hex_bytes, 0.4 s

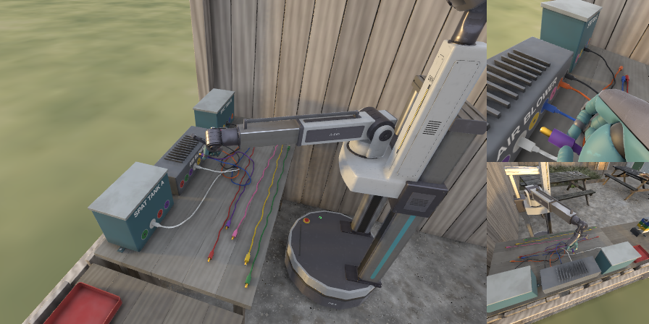R -170 762 995, -39 92 3, 29 9 95, 0, tips 19 36 104, 19 60 103, 7 32 70, -8 28 64, -17 31 56. Base. Camera 902, 1 62 78, 100 -2 0

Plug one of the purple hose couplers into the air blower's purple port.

77271CC17800800800FF1800800800800800800800800800800800800800800800800800800
